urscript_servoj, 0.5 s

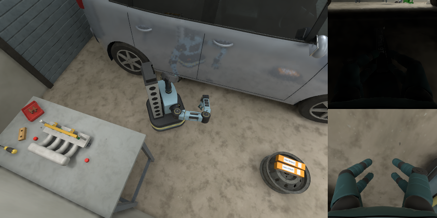R joints 88 29 -107 99 -94 72 51, 445 -85 177, 0 0 -100, -94 -34 0, 42, tips 18 -29 131, 19 29 131, -19 29 131, -19 -29 131. L joints -7 26 10 64 -78 -18 -156, 465 607 37, 72 61 -33, 65 -76 0, 17, tips 18 19 130, 19 -14 128, -19 -21 130, -19 21 131. Torso joints 22. Base. Camera -147 -915 1950, 6 47 -88, 97 -25 -6
servoj([1.5408, 0.5135, -1.8762, 1.7259, -1.6486, 1.2596, 0.8829]) # right
rq_move(159) # right
set_thumb([0.018, -0.029, 0.131]) # right
set_index([0.019, 0.029, 0.131]) # right
set_middle([-0.019, 0.029, 0.131]) # right
set_ring([-0.019, -0.029, 0.131]) # right
servoj([-0.1196, 0.4487, 0.1825, 1.1109, -1.3567, -0.3199, -2.7174]) # left
rq_move(216) # left
set_thumb([0.018, 0.019, 0.130]) # left
set_index([0.019, -0.014, 0.128]) # left
set_middle([-0.019, -0.021, 0.130]) # left
set_ring([-0.019, 0.021, 0.131]) # left
set_torso([0.022])
set_base([0.000, 0.000, 0.0000])

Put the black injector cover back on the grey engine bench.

rq_move(160) # right
servoj([-0.1206, 0.4489, 0.1828, 1.1122, -1.3560, -0.3194, -2.7178]) # left
rq_move(255) # left
set_thumb([0.019, 0.002, 0.122]) # left
set_index([0.019, 0.008, 0.117]) # left
set_middle([-0.019, 0.012, 0.114]) # left
set_ring([-0.019, -0.013, 0.113]) # left
set_base([0.000, 0.000, -0.0001])
